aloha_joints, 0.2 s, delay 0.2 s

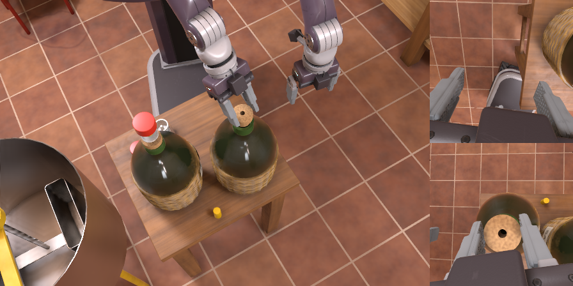R joints -30 38 14 75 -1 24 0, 576 105 350, 43 24 -87, 50 -87 0, 47. L joints 13 41 12 88 0 39 -3, 498 293 255, 0 0 -100, 17 -99 0, 94. Torso joints 659. Base. Camera 1042 23 1219, -42 1 -91, 17 98 -7
[0.231, 0.713, 0.217, 1.535, -0.004, 0.678, -0.059, 1.00, -0.519, 0.661, 0.237, 1.309, -0.009, 0.420, 0.005, 0.50, 0.659, 0.000, 0.000, 0.000]

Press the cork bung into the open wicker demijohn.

[0.231, 0.713, 0.217, 1.535, -0.004, 0.678, -0.059, 1.00, -0.519, 0.673, 0.237, 1.299, -0.009, 0.416, 0.004, 0.37, 0.659, 0.000, 0.000, 0.000]
